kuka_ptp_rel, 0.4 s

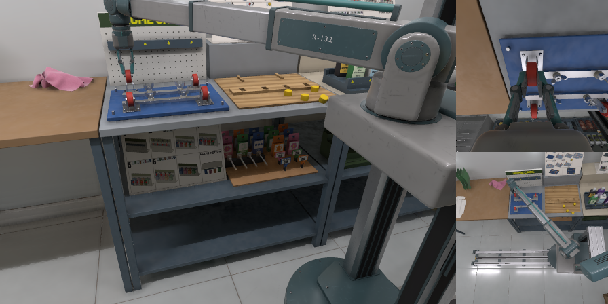R joints 50 93 238 238 0 -93 39, 657 -710 912, 0 0 -100, -100 -3 0, 19. Torso joints 604. Base. Camera 583 512 1202, -23 -84 -49, -97 25 1

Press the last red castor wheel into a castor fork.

PTP_REL {A1 0.01, A2 -0.58, A3 -0.5, A4 -0.5, A5 0.00, A6 0.58, A7 -0.01}
GRIP(0.0)
